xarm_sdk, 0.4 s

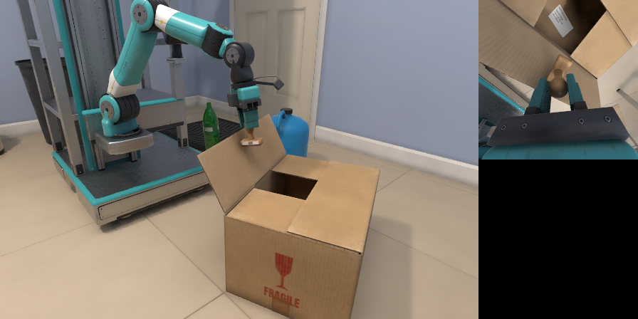R 711 93 434, 16 6 -99, 93 -34 13, 30. Camera 1333 -479 674, -70 60 -39, 65 76 0
arm.set_servo_cartesian([711.3, 93.3, 433.9, 172.5, -6.4, 70.5])
arm.set_gripper_position(270)

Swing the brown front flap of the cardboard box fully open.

arm.set_servo_cartesian([667.2, 76.0, 396.3, 175.4, -4.0, 70.3])
arm.set_gripper_position(4)
